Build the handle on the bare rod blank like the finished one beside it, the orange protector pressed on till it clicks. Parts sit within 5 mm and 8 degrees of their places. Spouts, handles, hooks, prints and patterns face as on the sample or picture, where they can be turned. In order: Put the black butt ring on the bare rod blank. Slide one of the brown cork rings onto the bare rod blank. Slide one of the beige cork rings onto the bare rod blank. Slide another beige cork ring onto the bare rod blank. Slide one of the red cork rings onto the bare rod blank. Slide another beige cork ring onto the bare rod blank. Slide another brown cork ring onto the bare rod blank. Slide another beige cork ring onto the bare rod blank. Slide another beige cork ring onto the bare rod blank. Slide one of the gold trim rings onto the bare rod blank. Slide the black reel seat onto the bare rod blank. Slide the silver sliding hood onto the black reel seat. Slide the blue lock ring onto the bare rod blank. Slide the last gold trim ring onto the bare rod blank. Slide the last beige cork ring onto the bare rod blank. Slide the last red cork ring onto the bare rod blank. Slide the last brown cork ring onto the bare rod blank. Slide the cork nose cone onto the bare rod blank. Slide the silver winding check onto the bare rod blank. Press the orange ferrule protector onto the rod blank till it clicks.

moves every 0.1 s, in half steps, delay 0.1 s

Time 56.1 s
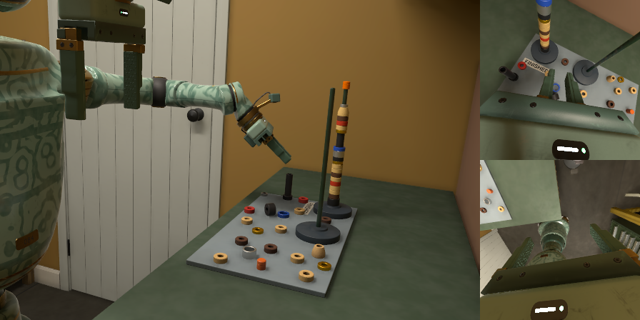C514 R456518385500600501472501404110e398481346 L531564531573568493490501401021e436530581

L487500503500484506500
L488500502501480507500
L493502501501480507500
L494502500499482508500
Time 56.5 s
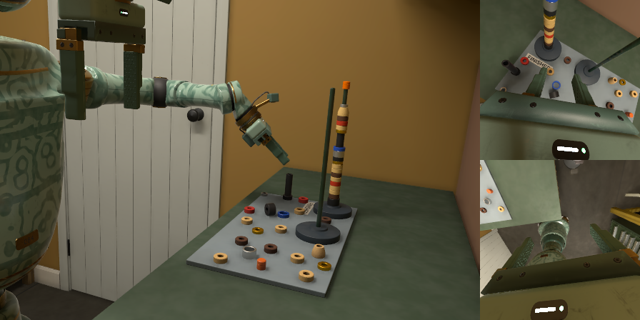C514 R456518385500600501472501404110e398481346 L530564532571570500499500400049e438530580

L494502502499482508500
L496502501500482506500
L496502501500484506500
L497500500500484506500
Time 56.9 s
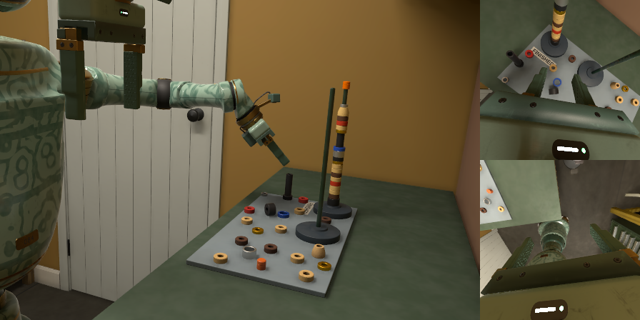C514 R456518385500600501472501404110e398481346 L529565532567574508512500401049e441531577

L497500500500484506500
L497502503500484506500
L497502503498484507500
L497502503498482507500
